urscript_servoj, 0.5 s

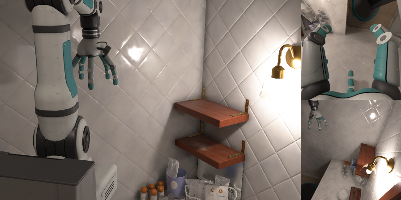R joints -10 -9 110 0 78 -79, 443 69 1490, 1 0 -100, 2 100 0, 149, tips 0 -83 147, 78 -26 147, 49 67 147, -49 67 147, -78 -26 147. Torso joints 957. Camera -664 -382 1750, 94 21 -27, 22 -98 1
servoj([-0.1759, -0.1656, 1.9240, -0.0016, 1.3683, -1.3735])
rq_move(15)
set_thumb([0.000, -0.083, 0.147])
set_index([0.078, -0.026, 0.147])
set_middle([0.049, 0.067, 0.147])
set_ring([-0.049, 0.067, 0.147])
set_little([-0.078, -0.026, 0.147])
set_torso([0.957])

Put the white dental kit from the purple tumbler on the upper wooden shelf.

servoj([-0.0492, -0.0325, 1.9838, -0.0132, 1.0906, -1.3635])
rq_move(69)
set_thumb([0.000, -0.069, 0.147])
set_index([0.059, -0.020, 0.147])
set_middle([0.037, 0.050, 0.147])
set_ring([-0.037, 0.050, 0.147])
set_little([-0.059, -0.020, 0.147])
